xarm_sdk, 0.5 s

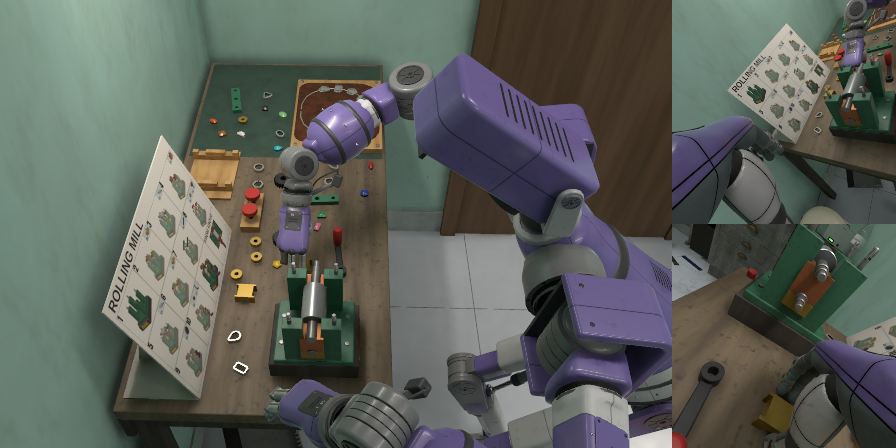R 517 -177 24, 0 0 -100, 11 99 0, 44, tips 15 17 124, 23 76 125, 6 76 125, -10 40 66. L 448 310 272, 0 0 -100, -77 64 0, 96, tips 15 12 123, 21 -106 124, 4 -106 125, -13 -107 122. Base. Camera 407 672 1095, 3 -67 -74, -100 -3 -1
right.set_servo_cartesian([516.7, -176.9, 23.6, 179.9, 0.1, 174.0])
right.set_gripper_position(388)
right.move_thumb(14.7, 17.2, 124.3)
right.move_index(23.2, 75.9, 125.1)
right.move_middle(6.1, 76.2, 125.2)
right.move_ring(-9.9, 40.3, 66.2)
left.set_servo_cartesian([447.9, 309.9, 272.3, 180.0, -0.1, -129.6])
left.set_gripper_position(850)
left.move_thumb(15.0, 12.0, 123.1)
left.move_index(21.1, -105.7, 124.2)
left.move_middle(4.0, -106.2, 125.3)
left.move_ring(-12.5, -106.9, 121.5)
base.move(0.0, 0.0, 0.0)

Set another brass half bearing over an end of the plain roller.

right.set_servo_cartesian([517.1, -177.0, 23.0, 179.9, 0.2, 174.0])
right.set_gripper_position(274)
right.move_thumb(14.8, 21.1, 124.4)
right.move_index(23.2, 71.9, 125.2)
right.move_middle(6.0, 73.0, 125.2)
right.move_ring(-9.9, 40.3, 66.7)
